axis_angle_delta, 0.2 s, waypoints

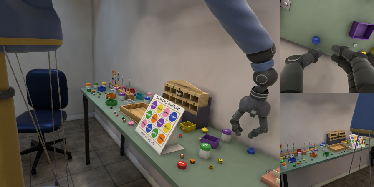R 446 -1008 85, 22 11 -97, 2 99 12, 22, tips 0 -23 176, 15 21 178, -15 22 178. Base. Camera -453 -1041 442, 81 53 -26, 55 -83 4

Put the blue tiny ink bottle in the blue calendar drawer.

position: 0.5 -3.1 -1.8; rotation: -0.38 0.10 0.92 1.1; gripper: 2.2; thumb: 0.0 0.0 0.0; index: 0.0 0.0 0.0; middle: 0.0 0.0 0.0
base: 0.0 0.0 0.0
